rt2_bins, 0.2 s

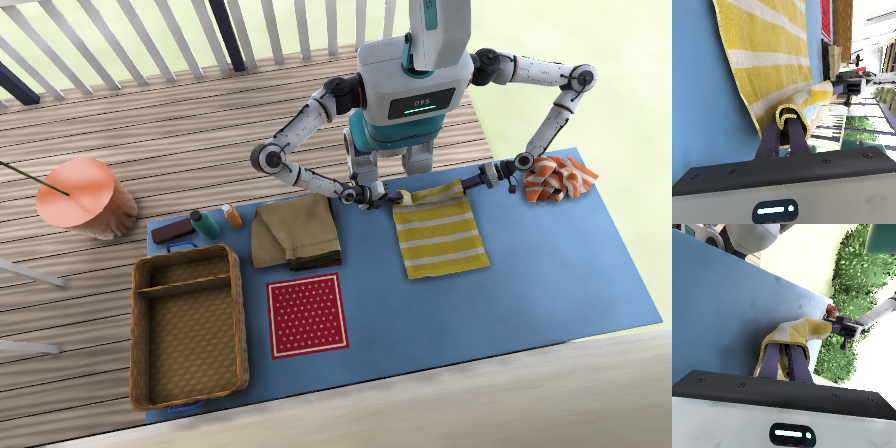R 307 -54 32, 4 87 -50, 2 50 87, 14. L 315 130 32, -4 -86 -50, -3 -50 86, 14. Base. Camera 850 -400 1296, -37 6 -93, 22 98 -3

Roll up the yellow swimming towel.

0 128 116 129 128 128 128 226 129 140 129 128 128 128 227 128 128 128
